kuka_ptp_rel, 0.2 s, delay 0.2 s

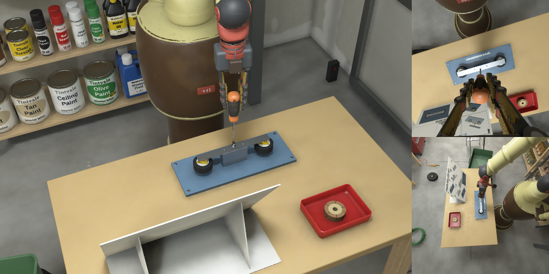R joints -1 -4 41 106 0 36 9, 470 7 252, 0 0 -100, 15 99 0, 30. Torso joints 380. Base. Camera 1492 -328 1166, -70 17 -70, 28 96 -4

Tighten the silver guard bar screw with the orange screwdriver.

PTP_REL {A1 -0.30, A2 0.13, A3 -0.06, A4 -0.01, A5 -0.33, A6 -0.03, A7 -23.74}
GRIP(20.9)
